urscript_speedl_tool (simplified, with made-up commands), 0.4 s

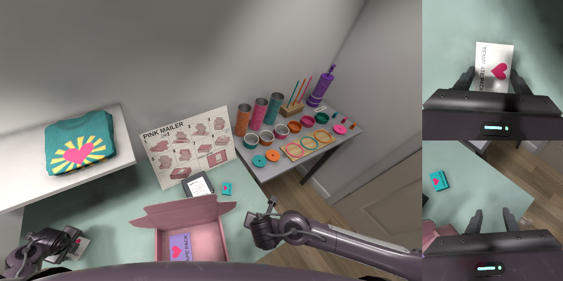R 186 710 180, 21 91 36, 92 -6 -39, 42. L -549 819 113, -27 96 7, 28 0 96, 73. Base. Camera 836, 0 78 62, 100 0 0

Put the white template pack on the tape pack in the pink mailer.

right: speedl(in_tool([0.000, -0.001, 0.000, 0.00, 0.00, 0.00]), a=5)
right: rq_move(157)
left: speedl(in_tool([0.007, 0.003, -0.059, 0.00, 0.03, 0.05]), a=5)
left: rq_move(96)
set_base([0.000, 0.000, 0.000])
